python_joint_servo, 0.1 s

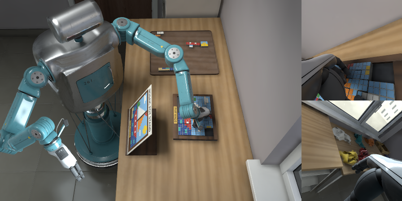R joints 48 56 -13 124 56 -102 36, 474 -329 230, 0 0 -100, 100 0 0, 96, tips 15 -12 123, 21 106 124, 4 106 125. L joints 91 24 -109 58 66 -91 131, 602 329 27, 2 2 -100, 2 -100 -2, 35, tips 15 -11 110, 16 -79 109, 7 -43 73. Torso joints 289. Base. Camera 1015 -354 1299, -45 36 -82, 65 76 -2
right.servo_j([0.829, 0.972, -0.225, 2.173, 0.981, -1.773, 0.622])
right.gripper.move(0.096)
right.move_thumb(0.015, -0.012, 0.123)
right.move_index(0.021, 0.106, 0.124)
right.move_middle(0.004, 0.106, 0.125)
left.servo_j([1.590, 0.424, -1.910, 1.013, 1.143, -1.583, 2.293])
left.gripper.move(0.035)
left.move_thumb(0.015, -0.011, 0.110)
left.move_index(0.016, -0.079, 0.109)
left.move_middle(0.007, -0.043, 0.073)
torso.move(0.289)
base.move(0.000, 0.000, 0.000)

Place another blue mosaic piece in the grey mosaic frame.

right.servo_j([0.831, 0.972, -0.226, 2.174, 0.981, -1.775, 0.624])
left.servo_j([1.620, 0.484, -1.911, 1.124, 1.129, -1.598, 2.301])
left.gripper.move(0.036)
left.move_thumb(0.015, -0.012, 0.110)
left.move_middle(0.007, -0.043, 0.074)
